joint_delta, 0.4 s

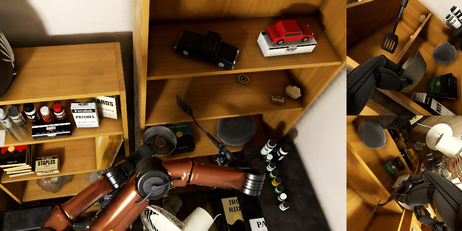R joints 94 31 -55 72 -96 -99 -113, -114 -723 1224, 81 -57 -11, -8 7 -99, 1, tips 15 32 105, 19 63 109, 6 27 73, -9 36 47. L joints -60 105 66 40 74 -15 -150, 111 -614 1067, -2 -54 -84, 5 84 -54, 0, tips 13 -33 104, 18 -43 106, 2 -42 105, -10 -45 101. Torso joints 205. Camera -170 -172 2214, 23 -48 -85, -82 -57 10

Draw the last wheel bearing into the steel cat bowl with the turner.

R457481483554553632608499t502519492i498481497m500499498r500500501 L501499499502491503508501t502469483i498520490m502509495r500503498
